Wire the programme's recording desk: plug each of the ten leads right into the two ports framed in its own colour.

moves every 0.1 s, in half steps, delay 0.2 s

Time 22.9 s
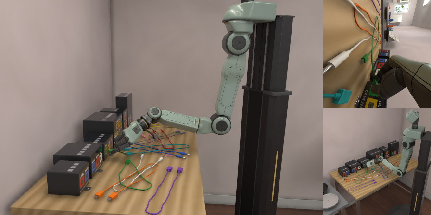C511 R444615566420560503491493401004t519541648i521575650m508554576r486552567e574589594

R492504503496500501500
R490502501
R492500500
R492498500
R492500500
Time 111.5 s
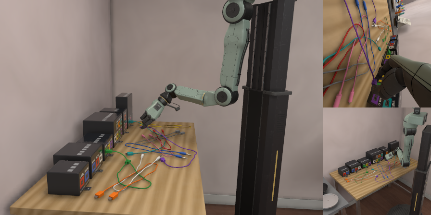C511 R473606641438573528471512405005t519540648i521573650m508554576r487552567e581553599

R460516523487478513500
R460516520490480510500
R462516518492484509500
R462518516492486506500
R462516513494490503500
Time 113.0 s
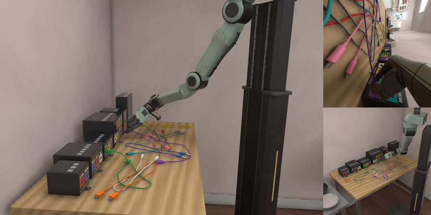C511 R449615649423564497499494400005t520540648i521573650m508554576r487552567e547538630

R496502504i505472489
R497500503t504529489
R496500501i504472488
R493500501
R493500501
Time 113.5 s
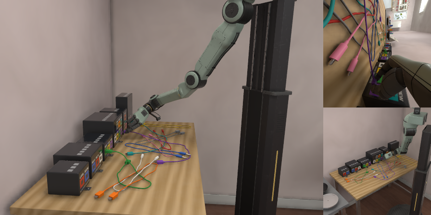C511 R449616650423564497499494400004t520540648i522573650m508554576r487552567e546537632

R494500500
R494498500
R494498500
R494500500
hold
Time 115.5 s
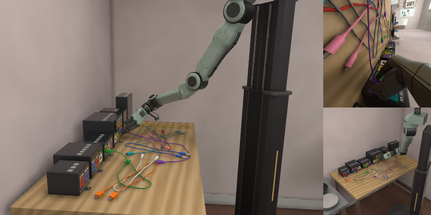C511 R445616650422562504496502400003t523542648i521574650m508554576r487552567e547538629

R487500507
hold
hold
R490498501
R496496501496504501500
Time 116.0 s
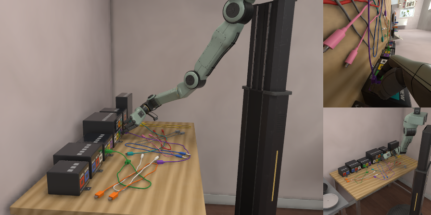C511 R443616650421562504497502400003t524542648i521574651m508554576r487552567e544536630

R501496501490508501500
R507496501490508501500
R508496500493506501500
R507498501
hold
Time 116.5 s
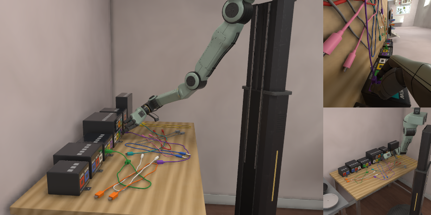C511 R444616650421562504492496400003t523542648i521574651m508554576r487552567e546538630

hold
hold
R504500499t502536484i508462481
R507500499t501534485i507463483
R506500500499494493500
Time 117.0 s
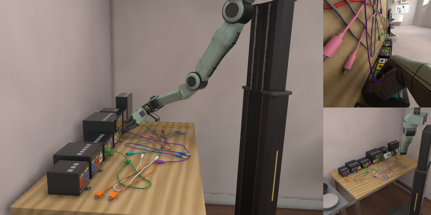C511 R445616650421561504491495400003t523542648i521573651m508554576r487552567e547538629

R500498500500488486500t502532486i507465484
R494498503501484482500
R496500501501484482500
R496498501500490489500t502531487i507466485
R497498500
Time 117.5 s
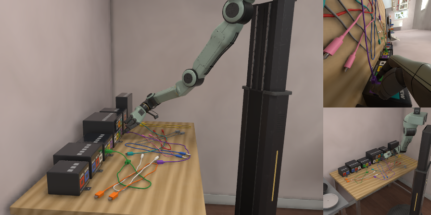C511 R446616650428569497500496400003t523542648i521574651m508554576r487552567e542534633

hold
hold
hold
R496502501497500497500
R494502503496502496500i506467485
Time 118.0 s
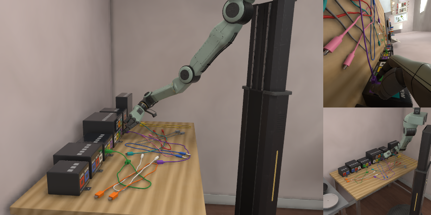C511 R445616650430571495503496400003t523542648i521574651m508554576r487552567e538530636

R494498503
R499500499
R499500499
R497500500
R497498503
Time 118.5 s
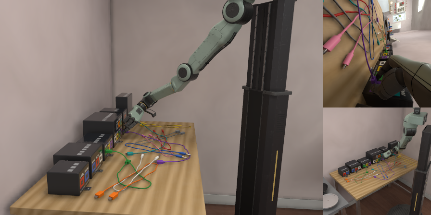C511 R445616650431573494502494400003t522542648i523574651m508554576r487552567e535527638

hold
R500502500
Rt504531487
R497502500
hold
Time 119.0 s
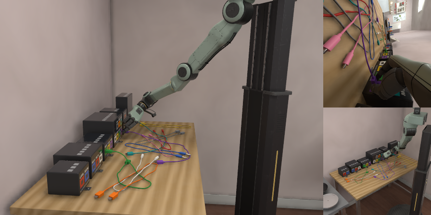C511 R444616651431572494502494400003t522542648i523574651m508554576r487552567e535526638

R496500499
hold
hold
R494502500499502499500t504534485i505464483
R493500501497506497500t505537483i506462481
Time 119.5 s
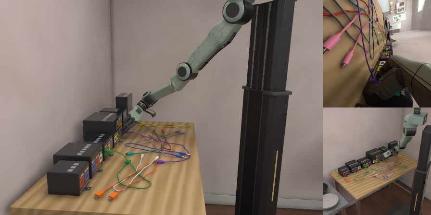C511 R444616651431572494502494400003t523542648i523574651m508554576r487552567e534526639

R493500501494506497500
R492500500494506497500
R490500501494508497500t504537482
R490500501496508499500
hold
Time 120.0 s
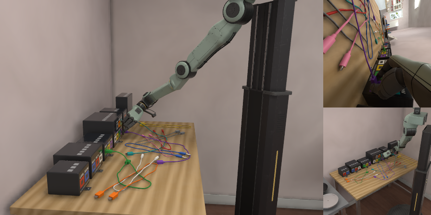C511 R444616650433574494496489401003t525542648i521573650m508554576r487552567e532524640

R492500503500502500500
hold
hold
hold
hold
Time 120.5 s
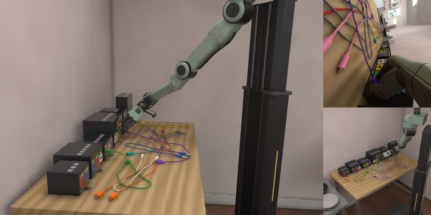C511 R444616650434574495495488401003t525542648i521574650m508554576r487552567e533524640

R489500503504500499500t502537482i508460480
R489498503507498496500t502538482
R489498503507496496500
R487500501506496497500
R487500501506496497500
R487500501507496496500
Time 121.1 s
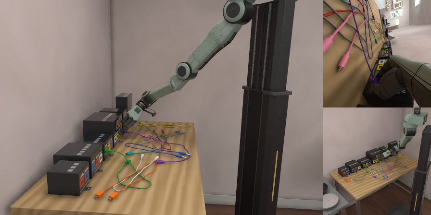C511 R443616650435576496497492400003t525542648i521574650m508554576r487552567e533525639

R487500501507496496500
R487502501507494496500
hold
hold
hold
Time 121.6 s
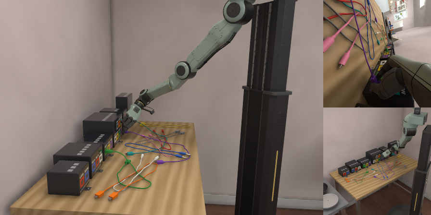C511 R443616650439579497501497400003t526542648i521574650m508554576r487552567e531524638

hold
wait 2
R489502503503500503500t501543477i509455475
R490502504503500506500i510454474
Rt502544477
R489502506500502506500i510453473
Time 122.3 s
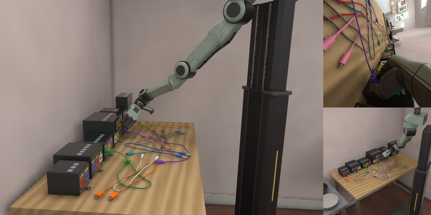C511 R443616650438579497502498400002t526543648i521574650m508554576r487552567e531524638

R489502506500502506500
R489502503501500504500t501540478i511450473
R489502503501500504500
R487502501
R489502500t499538480i511448472
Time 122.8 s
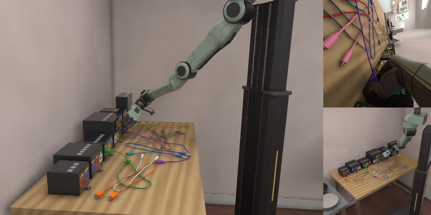C511 R443616651435576497502498400000t527547646i520577651m508554576r487552567e532525638

R487500499
R489500500
R487500501
hold
Rt498537480
